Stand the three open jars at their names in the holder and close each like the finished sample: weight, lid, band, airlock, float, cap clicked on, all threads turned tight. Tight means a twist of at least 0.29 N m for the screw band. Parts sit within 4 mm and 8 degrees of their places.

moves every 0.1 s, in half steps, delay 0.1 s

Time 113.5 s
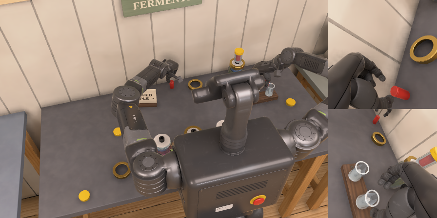C548 R596755511500600500416500554046t515516624i524577625m506577625r490540566l479539559e655686435 L497765539493596527447519418018t515477624i516431626m507457574r490460566l479461559e456701438

hold
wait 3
R497496497
L497498497
R495496497
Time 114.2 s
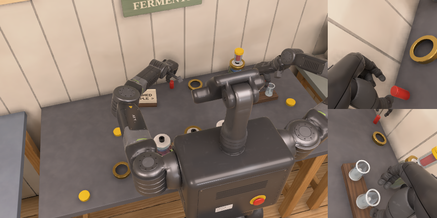C548 R596756511500600501415499553046t515516624i524577625m506577625r490540566l479539559e655687436 L497765539493596526447519418018t515477624i516431626m507457574r490460566l479461559e456701438

R497496497
hold
hold
R499500496498500500500 L499500496
R497504495 L499504496
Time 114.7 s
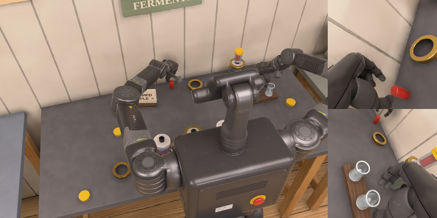C548 R595756511500600501415499553046t515516624i524577625m506577625r490540566l479539559e655687436 L496765539493596526447519417018t515477624i516431626m507457574r490460566l479461559e456701437

R497512495 L499510496
R499518498 L499516496
R499522498e494500509 L501520496
R499522498 L500522498t500498500i500505499
